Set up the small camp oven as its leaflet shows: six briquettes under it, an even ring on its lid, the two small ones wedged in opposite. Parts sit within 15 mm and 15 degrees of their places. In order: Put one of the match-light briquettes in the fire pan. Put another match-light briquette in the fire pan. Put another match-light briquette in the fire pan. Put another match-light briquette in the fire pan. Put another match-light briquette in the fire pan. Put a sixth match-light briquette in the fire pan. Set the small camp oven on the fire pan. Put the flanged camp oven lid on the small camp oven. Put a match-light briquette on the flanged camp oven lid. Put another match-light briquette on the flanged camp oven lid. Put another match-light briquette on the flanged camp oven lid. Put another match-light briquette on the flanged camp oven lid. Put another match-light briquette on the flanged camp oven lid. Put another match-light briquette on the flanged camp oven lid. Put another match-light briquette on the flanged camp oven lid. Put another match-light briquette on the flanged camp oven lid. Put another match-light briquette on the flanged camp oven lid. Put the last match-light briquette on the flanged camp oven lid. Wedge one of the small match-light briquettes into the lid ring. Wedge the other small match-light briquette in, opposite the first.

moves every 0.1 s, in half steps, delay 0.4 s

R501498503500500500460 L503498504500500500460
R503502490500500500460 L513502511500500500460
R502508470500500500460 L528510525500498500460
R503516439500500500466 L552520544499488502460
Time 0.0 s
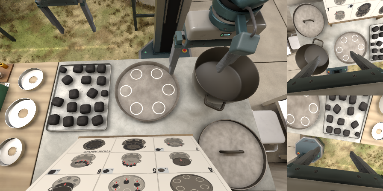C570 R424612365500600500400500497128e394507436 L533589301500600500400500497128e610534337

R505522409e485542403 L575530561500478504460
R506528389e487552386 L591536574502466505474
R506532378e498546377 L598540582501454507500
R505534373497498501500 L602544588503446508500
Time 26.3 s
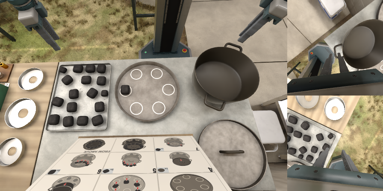C570 R397622356500600495471505595055e381539442 L598618355486599499456493411022e690551376

R538522490503510495500e494556472
R540518486503510495500e494550471
R540516486504508497500e495542469
R539512484504508497500e496540462
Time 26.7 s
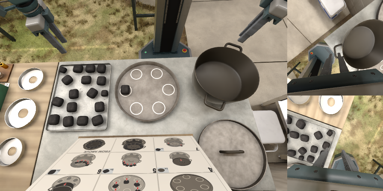C570 R402628356505600496480504598055e379548441 L598618355486599499456493411022e690551376

R537510483503506499500e496536462
R536506482503506499500e501530462
R536504482502506501500e499524462
R533500483e502520461
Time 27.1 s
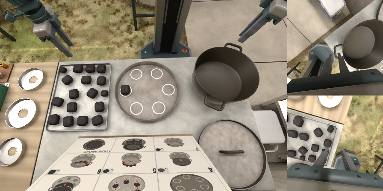C570 R408631354508600498486503599055e378556437 L598618355486599499456493411022e690551376

R531498482501504503500
R529496483501504503500
R527494482501504503500
R524494483501504503500
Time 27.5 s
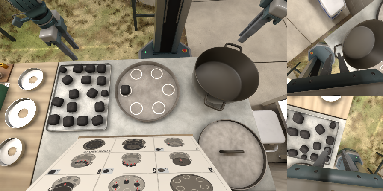C570 R413633351508600499490502599055e378561431 L598618355486599499456493411022e690551376

R521492484500504504500e504508464
R520492486
R518490486500502504500e504496469 Le503498499
R517490488500502504500e504494469 Le499500502
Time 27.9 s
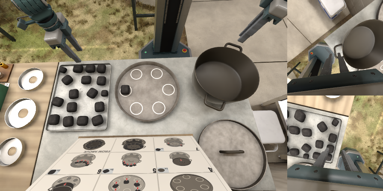C570 R418633348507600500492501600055e378564426 L598618355486599499456493411022e690551376

R512488488499502506500
R512488488
R512486490500502504500
R508490493500502504500
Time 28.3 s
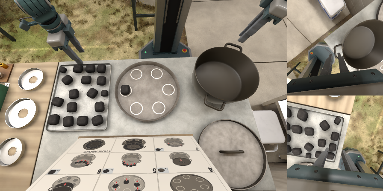C570 R421632345505600500494500600055e379565421 L598618355486599499456493411022e690551376

R507492495
R504492496
R504494496501500503500
R504494497
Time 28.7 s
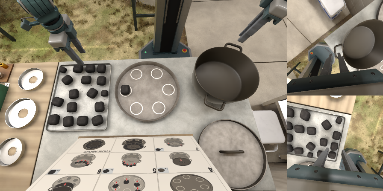C570 R423631343502600500495500600055e379564417 L598618355486599499456493411022e690551376

hold
hold
hold
hold
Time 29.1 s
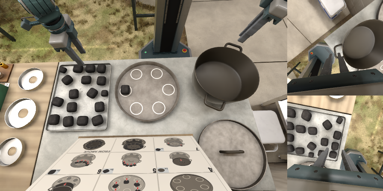C570 R423630342501600500495500600055e380564415 L598618355486599499456493411022e690551376

hold
R503498504
hold
R503496504
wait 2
R502498501
hold
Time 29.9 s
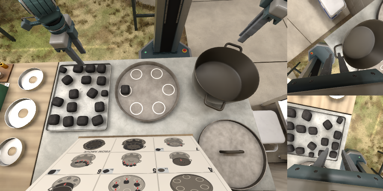C570 R424630342500600501495499600055e380564414 L598618355486599499456493411022e690551376

hold
R501516503
R501540503497500501500
R501576503e499508497
R503606504e499510493
R501608503
R501590503
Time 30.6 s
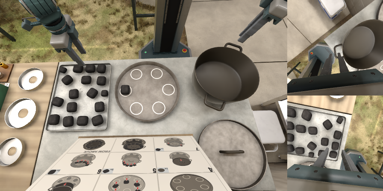C570 R424631342500600500495500600055e380564414 L598618355486599499456493411022e690551376

R501558503
hold
hold
hold
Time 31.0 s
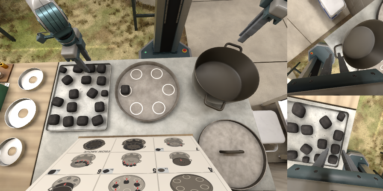C570 R424646342500600500495500600055e380566414 L598618355486599499456493411022e690550376

hold
R501498503500500500460
R501498503500500500460
R501498503500500500490
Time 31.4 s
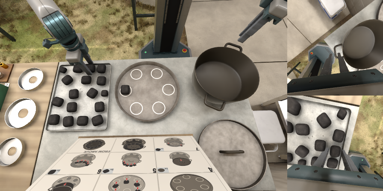C570 R424652342500600500495500600055e380567413 L598618355486599499456493411022e690550376

R501498503500500500490
R502498501500500500490
R502482501
R502460501500498500500
R527438495500494500500
R563426484500486500500
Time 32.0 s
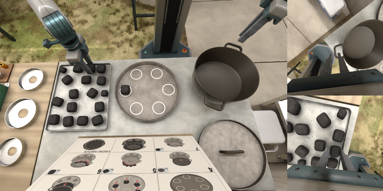C570 R424652342500600500495500600043e380567413 L598618355486599499456493411022e690550376

R603438473499470502500
R634458463501452503500
R650478458502436501500e550498362
R659490458500424500500e563496355
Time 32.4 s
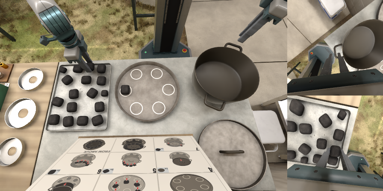C570 R426646342500600499494501600043e380566413 L598617355486599499456493411022e690550376

R662496457500418500500
R662498457500414500500
R662498457501414498500
R662498457501414498500
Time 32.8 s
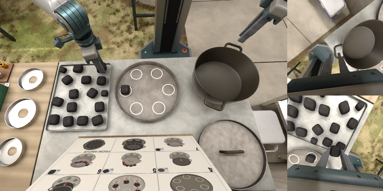C570 R446640335499600500467500595043e385566397 L598618355486599499456493411022e690550376

R662498457499414497500e615500371
R662498457498414499500
R662498457498416499500
R662498457498418499500
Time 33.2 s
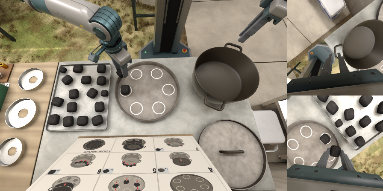C570 R472640328499600500428499569043e398566374 L598618355486599499456493411022e690550376

R659506458498430499500
R654518460498446499500e640514420
R622538469498466499500e614522440 Le499506497
R581554480
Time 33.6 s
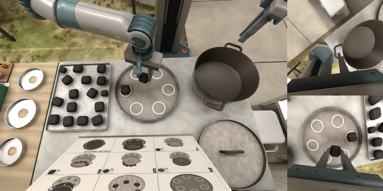C570 R498640320499600500404499528043e417566354 L598618355486599499456493411022e690551376

R541560489
R515552496
R504536502
hold
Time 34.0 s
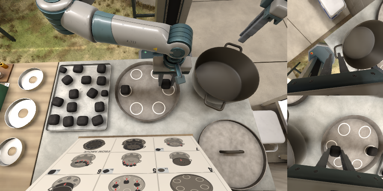C570 R521643314499600500400499499043e439568340 L599618355486599499456493411022e690550376

hold
hold
R499498502
hold
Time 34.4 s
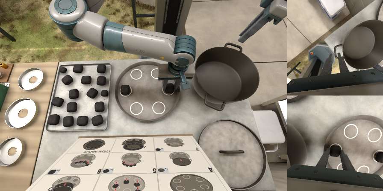C570 R525651313500600499400500498042e444573338 L598618355486599499456493411022e690551376

hold
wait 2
R499498502500500500513
hold
hold
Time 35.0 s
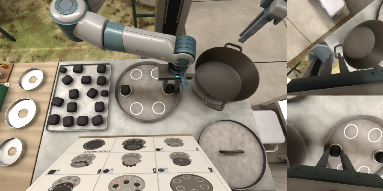C570 R525651313500600499400500498042e444573338 L599618355486599499456493411022e690551376

hold
R497488501
R495468502
R471448506
R430440510
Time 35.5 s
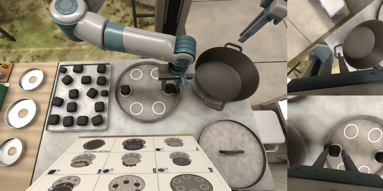C570 R525651313500600499400500498055e444573338 L599618355486599499456493411022e690551376

R385446517501502498500
R352466521501504498500e377478569
R336482524500506500500e367482584
R332492524502506501500
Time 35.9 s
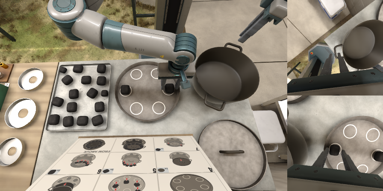C570 R524648313499600499400499498055e443571338 L599618355486599499456493411022e690551376

R329498525502506501500
R329500525502506501500
R329500525
R329498525499506502500
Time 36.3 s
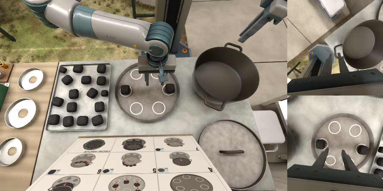C570 R503641315500600499400500499055e424567348 L598618355486599499456493411022e690551376

R332500524e415492614
R335502523499506502500
R356510520
R388522519
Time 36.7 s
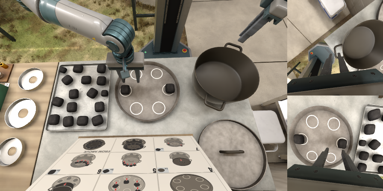C570 R476641319500600500400500502055e405567366 L598618355486599499456493411022e690551376

R429524514
R462516508
R485506504
hold
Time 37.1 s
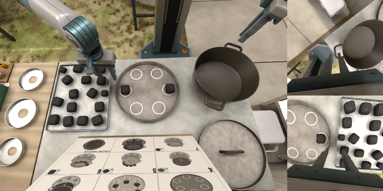C570 R450642323500600499400500505055e391566385 L598618355486599499456493411022e690551376

hold
hold
R501516503
R501532503502500501500
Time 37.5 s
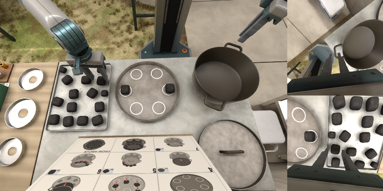C570 R440645324500600499400500506055e388567391 L598618355486599499456493411022e690551376

R501540503
R500536500
hold
R501512503
R501502503
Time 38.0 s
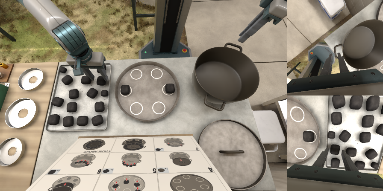C570 R440647324500600500400500506055e388567391 L598618355486599499456493411022e690551376

hold
hold
R502498501498500499460
R502498501500500500460
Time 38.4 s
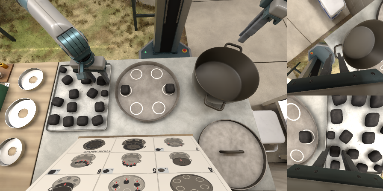C570 R440652324499600500400499506055e389569390 L598618355486599499456493411022e690551376

R501498503500500500460
R501498503500500500490
R501494503500500500490
R501474503500500500490
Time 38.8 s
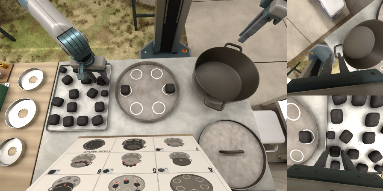C570 R440652324500600500400500506043e389569390 L598618355486599499456493411022e690551376

R505452498
R535432484498506499500
R572428467500518500500e531474437
R610444449500536500500
R633464438502552501500
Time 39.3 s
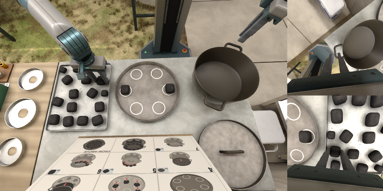C570 R440651324500600500400500506043e388569390 L598618355486599499456493411022e690551376

R647484432500562500500
R653492430498568499500
R653496430498570499500e611502379
R654496431498572499500e619502385
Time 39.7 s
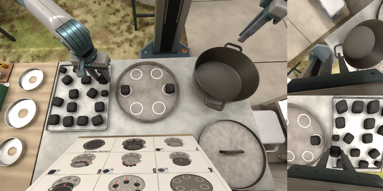C570 R449641320500600500401500514043e392566383 L598618355486599499456493411022e690551376

R655498429498572499500e627500391
R655500429498570499500
R651508429498560499500
R641520436498548499500
